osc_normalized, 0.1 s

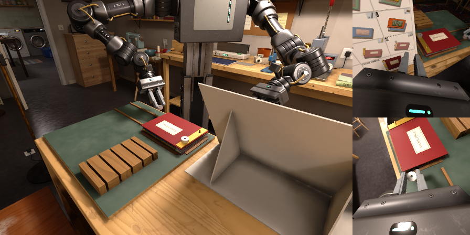R 424 -324 74, 64 29 -71, 42 -91 0, 25. L 665 -68 135, 20 -85 -48, -98 -14 -15, 15. Base. Camera 1156 -391 413, -86 17 -48, 19 98 0

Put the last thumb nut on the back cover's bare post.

[0.127, 0.079, 0.008, 0.003, 0.004, -0.113, 0.83, 0.000, 0.000, 0.000, 0.000, 0.000, 0.000, 0.73, 0.000, 0.000, 0.000]
